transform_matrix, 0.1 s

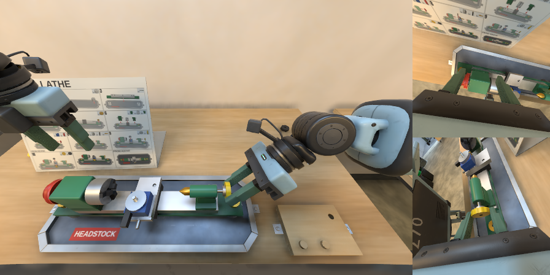R 329 -55 128, -24 71 -67, 94 -1 -34, 38. L 396 297 212, 1 0 -100, 1 -100 0, 69. Base. Head 0 46. Camera 198 -1 440, 69 0 -72, 0 -100 0
right matrix: 0.246 0.940 -0.238 0.329 0.707 -0.006 0.707 -0.055 0.663 -0.342 -0.666 0.128; gripper: 0.038
left matrix: 1.000 0.007 0.011 0.396 0.007 -1.000 0.001 0.297 0.011 -0.001 -1.000 0.212; gripper: 0.069
base: 0.000 0.000 0.000
head: 0.001 0.808

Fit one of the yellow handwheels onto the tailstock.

right matrix: 0.245 0.940 -0.239 0.328 0.708 -0.005 0.706 -0.054 0.662 -0.342 -0.667 0.128; gripper: 0.028
left matrix: 1.000 0.007 0.011 0.396 0.007 -1.000 0.000 0.297 0.012 0.000 -1.000 0.212
